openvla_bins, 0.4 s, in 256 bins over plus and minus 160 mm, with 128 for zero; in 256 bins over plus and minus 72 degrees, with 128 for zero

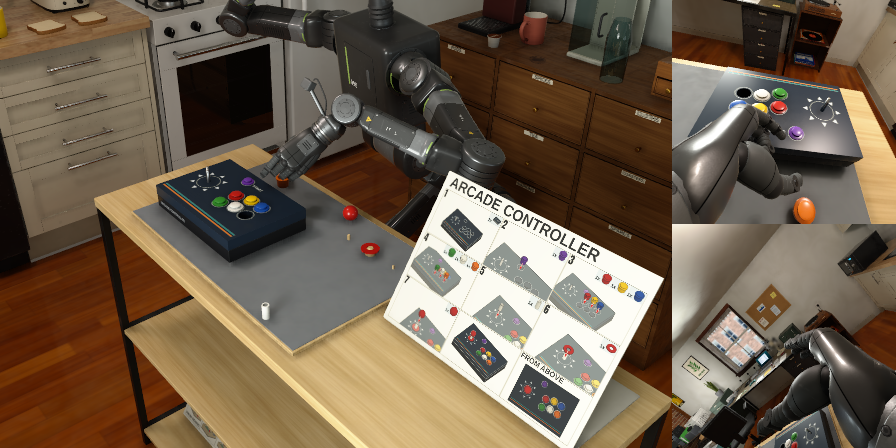R -246 -625 1803, 14 56 -82, -98 -6 -21, 96, tips 15 -12 123, 21 106 124, 4 106 125, -13 107 122, -28 104 102. L -144 -131 1710, -56 37 74, 52 -54 66, 34, tips 15 -13 124, 15 -80 125, 6 -43 74, -10 -40 66, -21 -39 60. Camera 909, 0 -84 -54

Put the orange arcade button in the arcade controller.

128 128 128 128 128 128 255 128 128 128 128 128 128 128 128 128 128 128 128 128 128 128 153 119 171 122 154 152 90 128 128 128 128 128 128 128 128 128 128 128 128 128 128 128
